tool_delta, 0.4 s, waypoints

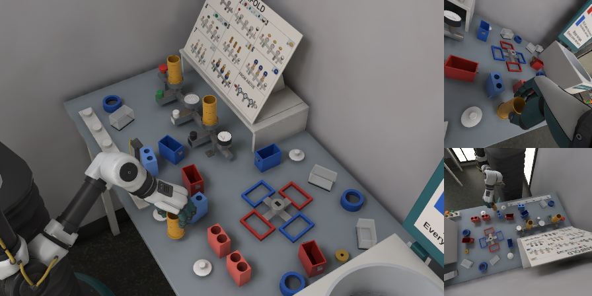R -117 1083 751, 1 100 0, 100 -1 -1, 34, tips 15 21 124, 21 70 126, 4 71 126, -12 64 122, -28 66 110. Base. Camera 1186, 0 74 67, 100 0 0

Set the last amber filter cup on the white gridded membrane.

R523501410500500500485t500511498i500494499m500497499r500500500l500500500 B500500500
